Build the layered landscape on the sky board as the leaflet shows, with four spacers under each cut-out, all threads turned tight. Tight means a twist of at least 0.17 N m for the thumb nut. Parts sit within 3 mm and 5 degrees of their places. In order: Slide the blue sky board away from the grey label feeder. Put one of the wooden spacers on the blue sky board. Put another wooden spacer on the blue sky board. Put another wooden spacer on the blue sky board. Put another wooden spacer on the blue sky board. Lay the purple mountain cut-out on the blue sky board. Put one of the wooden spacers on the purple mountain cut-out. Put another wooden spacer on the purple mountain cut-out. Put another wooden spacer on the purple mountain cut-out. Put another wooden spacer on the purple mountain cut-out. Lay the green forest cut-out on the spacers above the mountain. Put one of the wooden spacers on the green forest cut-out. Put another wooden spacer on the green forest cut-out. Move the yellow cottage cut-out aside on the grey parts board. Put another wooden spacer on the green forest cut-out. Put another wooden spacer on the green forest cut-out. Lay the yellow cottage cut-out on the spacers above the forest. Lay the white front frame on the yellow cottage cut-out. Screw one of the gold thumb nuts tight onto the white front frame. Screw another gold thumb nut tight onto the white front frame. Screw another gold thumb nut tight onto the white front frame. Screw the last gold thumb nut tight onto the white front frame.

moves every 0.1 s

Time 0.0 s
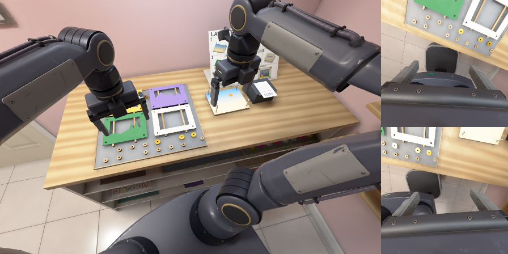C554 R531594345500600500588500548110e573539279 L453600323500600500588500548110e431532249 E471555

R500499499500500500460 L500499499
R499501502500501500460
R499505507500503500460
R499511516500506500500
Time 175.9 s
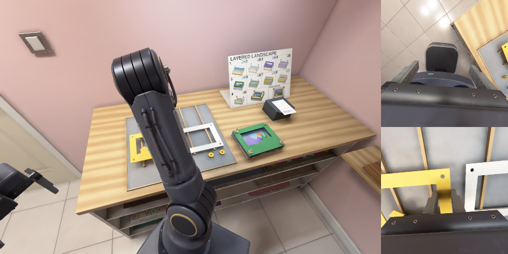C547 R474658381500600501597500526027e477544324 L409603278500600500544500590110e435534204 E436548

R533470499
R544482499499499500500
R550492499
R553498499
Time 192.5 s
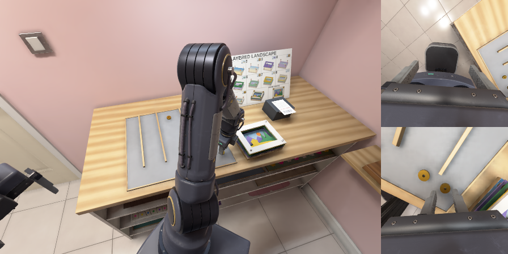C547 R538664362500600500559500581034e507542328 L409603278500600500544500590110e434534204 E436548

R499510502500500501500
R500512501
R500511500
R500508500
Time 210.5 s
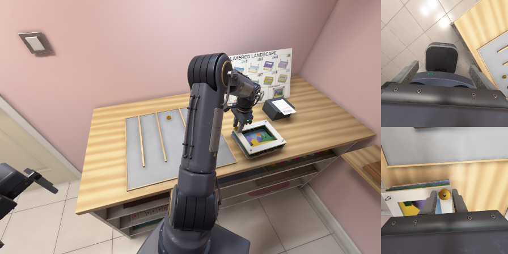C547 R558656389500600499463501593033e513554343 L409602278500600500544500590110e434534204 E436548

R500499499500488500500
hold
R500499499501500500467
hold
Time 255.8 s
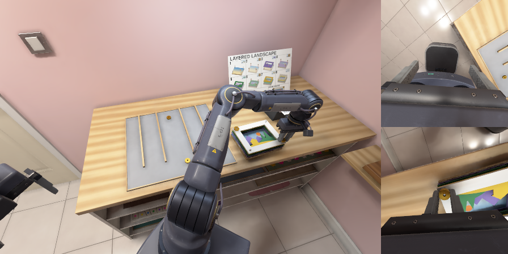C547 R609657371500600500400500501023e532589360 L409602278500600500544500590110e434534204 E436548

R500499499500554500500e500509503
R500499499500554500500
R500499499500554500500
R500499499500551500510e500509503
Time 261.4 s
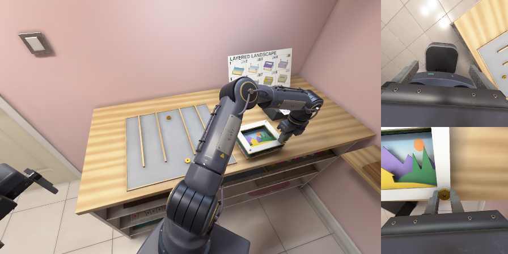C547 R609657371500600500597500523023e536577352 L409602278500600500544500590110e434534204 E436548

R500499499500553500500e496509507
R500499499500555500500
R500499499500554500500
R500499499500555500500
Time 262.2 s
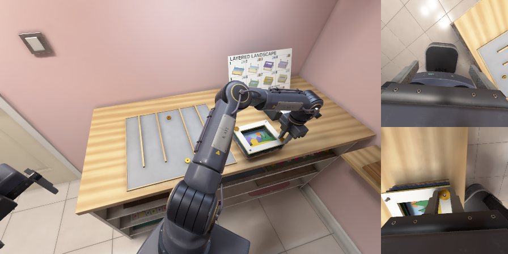C547 R609657371500600500527500404023e534583357 L409603278500600500544500590110e434534204 E436548

R500499499500555500500e497510505
R500499499500555500500
R500499499500555500500
R500499499500555500500
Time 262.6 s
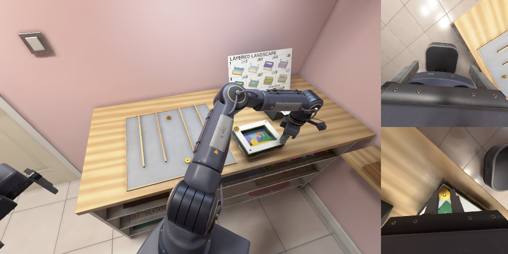C547 R609657371500600500440500420023e533586359 L409602278500600500544500590110e434534204 E436548

R500499499500555500500e498509504
R500499498500555500500
R500499498500554500500
R500499499500554500500e499510504
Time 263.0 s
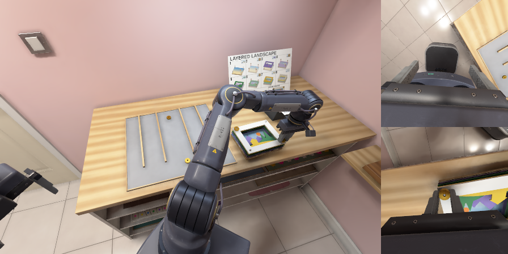C547 R609657371500600500400500490023e532589360 L409602278500600500544500590110e434534204 E436548

R500499499500555500500
R500499499500554500500
R500499499500554500500e500507502
R500499499500550500510
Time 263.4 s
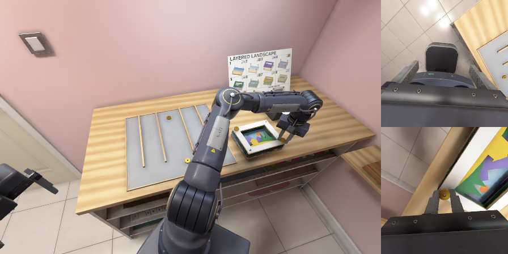C547 R609657371500600500425500566023e531593361 L409603278500600500544500590110e434534204 E436548

R500499499500532500500
R500499499500512500500
hold
R500500499500496500500
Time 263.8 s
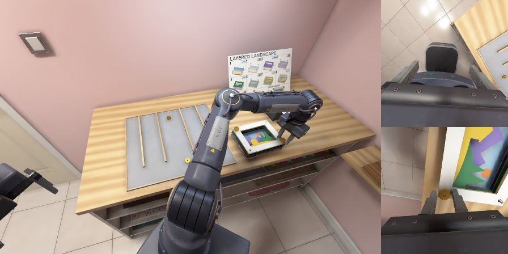C547 R609657371500600500448500585033e531593361 L409602278500600500544500590110e434534204 E436548

R500500499500477500500e501501500
R500499499500457500500
R499499499500449500500
R500499499500446500500e501495498
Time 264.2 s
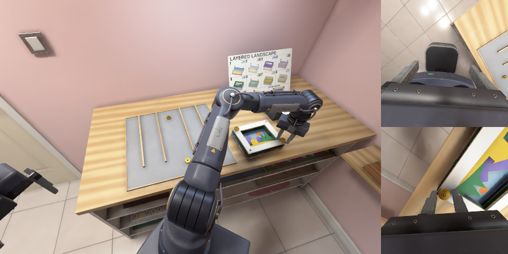C547 R609657371500600500412500547033e531592361 L409602278500600500544500590110e434534204 E436548

R500499499500446500500
R500499499500447500500
R500499499500447500500e502493497
R500499498500448500500
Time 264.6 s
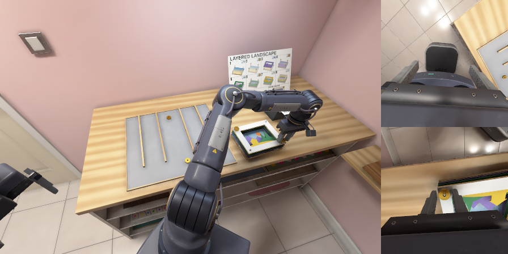C547 R609657371500600500405500468033e532589360 L409602278500600500544500590110e434534204 E436548

R500499499500446500500e502496498
R500499499500447500500
R500499499500447500500
R500499499500447500500
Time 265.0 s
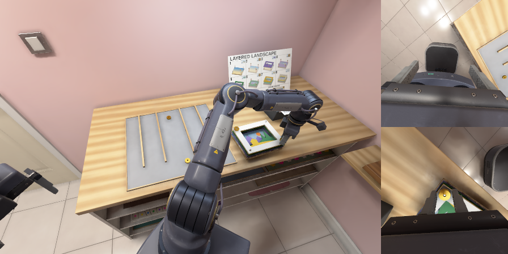C547 R609657371500600500457500410033e533586358 L409602278500600500544500590110e434534204 E436548

R499499499500446500500e502494497
R499499499500446500500
R500499499500447500500
R500499499500447500500e503495496
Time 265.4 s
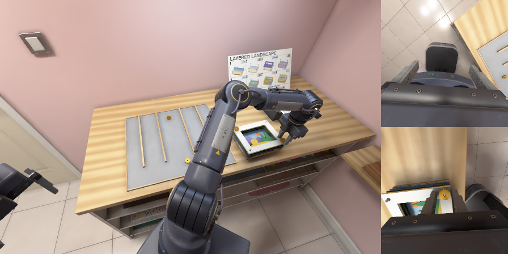C547 R609657371500600500535500406033e534582356 L409603278500600500544500590110e434534204 E436548

R500499499500446500500
R500499499500446500500
R500499499500448500500
R500499499500447500500e502496497
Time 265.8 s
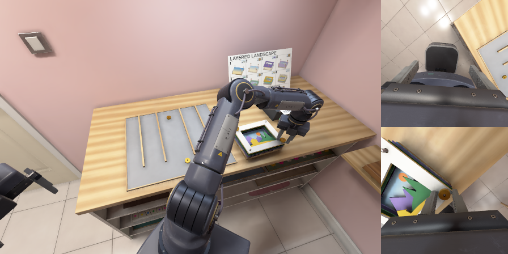C547 R609657371500600500592500462033e535579354 L409602278500600500544500590110e434534204 E436548

R500499499500448500500
R500499499500447500500
R500499499500446500500
R500499499500446500500
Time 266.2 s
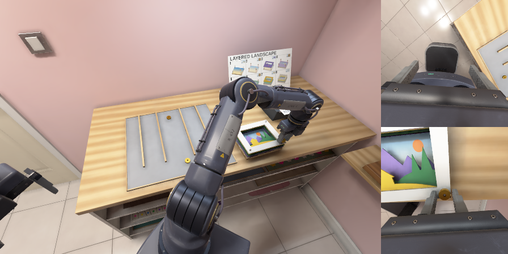C547 R609657371500600500592501540033e536576352 L409602278500600500544500590110e434534204 E436548

R500499499500448500500e502495496
R500499499500450500500
R500499500501469500500
R500499499501489500500
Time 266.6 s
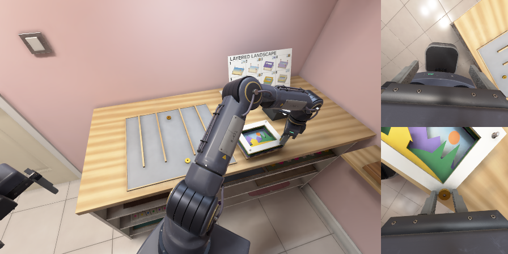C547 R609657371500600500548500588033e538574350 L409603278500600500544500590110e434534204 E436548

hold
R500499499500500500467
hold
hold
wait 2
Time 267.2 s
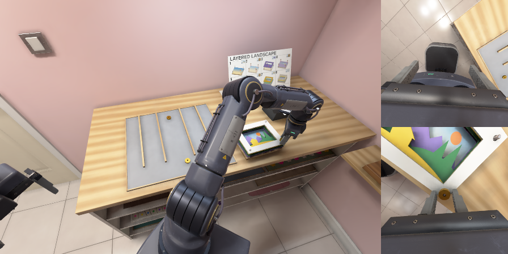C547 R609657371500600500546500589033e538574350 L409603278500600500544500590110e434534204 E436548

hold
hold
hold
hold
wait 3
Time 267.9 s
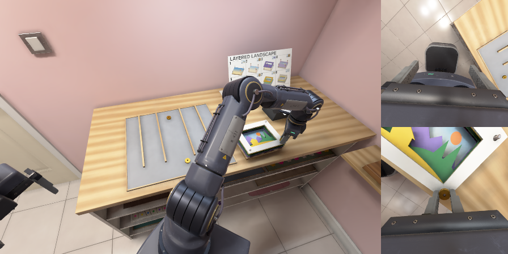C547 R609657371500600500546500589023e538574350 L409603278500600500544500590110e434534204 E436548

R499499499500523499500
R499499499500545499500
R500499499500552500500e496509507
R500499499500553500500
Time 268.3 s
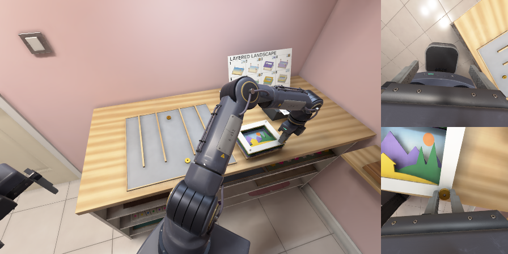C547 R609657371500600500590500544023e536576352 L409602278500600500544500590110e434534204 E436548

R500499500500552500500
R500499500500552500500
R500499499500554500500e496510507
R499499499500553500500
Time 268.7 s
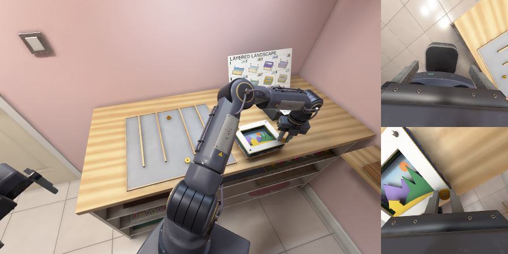C547 R609657371500600500594500467023e535579354 L409602278500600500544500590110e434534204 E436548

R500499499500553500500
R500499499500553500500
R500499499500554500500e497509506
R500499499500553500500
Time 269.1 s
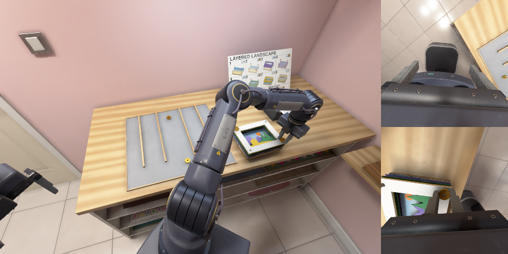C547 R609657371500600500551500414023e534582356 L409602278500600500544500590110e434534204 E436548

R500499499500554500500
R500499499500554500500e498510505
R500499499500552500500
R500499499500552500500
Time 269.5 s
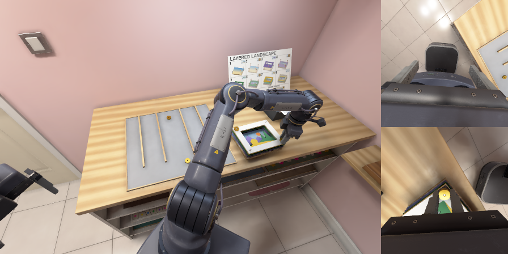C547 R609657371500600500465500406023e533586358 L409603278500600500544500590110e434534204 E436548

R500499498500553500500
R500499498500554500500e498509504
R500499498500552500500
R500499499500550500500
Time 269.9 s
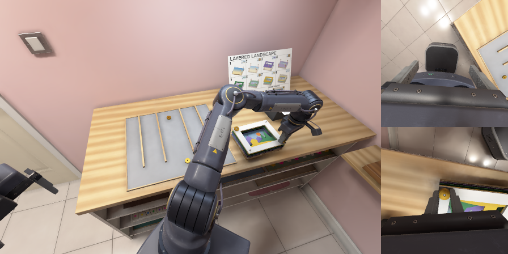C547 R609657371500600500409500460023e532589360 L409603278500600500544500590110e434534204 E436548

R500499499500532500500
R500499499500511500500
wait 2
R500499500500501500510
hold
